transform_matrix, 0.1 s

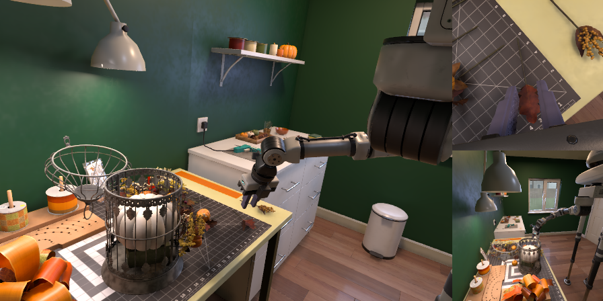R 645 -177 78, 36 -14 -92, -34 -94 1, 24. Camera 160 476 497, 65 -70 -29, -71 -70 10
matrix: 0.869 -0.336 0.362 0.645 -0.307 -0.942 -0.138 -0.177 0.388 0.009 -0.922 0.078; gripper: 0.024

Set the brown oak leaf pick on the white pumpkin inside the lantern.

matrix: 0.864 -0.353 0.360 0.662 -0.322 -0.936 -0.144 -0.178 0.388 0.009 -0.922 0.048
